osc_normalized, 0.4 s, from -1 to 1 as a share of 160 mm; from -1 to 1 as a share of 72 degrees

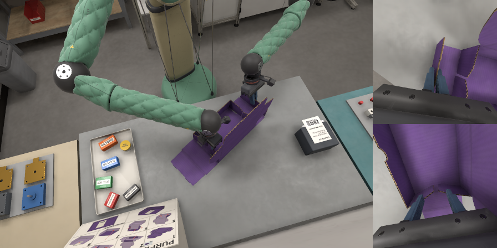R 777 -331 930, 0 -1 -100, 98 20 0, 55. L 721 -23 905, 37 0 -93, 18 -98 7, 6. Base. Camera 1020 -513 1802, -38 16 -91, 53 84 -8

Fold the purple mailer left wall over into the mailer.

[0.000, 0.000, 0.000, 0.000, 0.000, 0.000, -0.01, -0.002, 0.013, 0.002, 0.000, 0.003, 0.001, 0.91, 0.000, 0.000, 0.000]
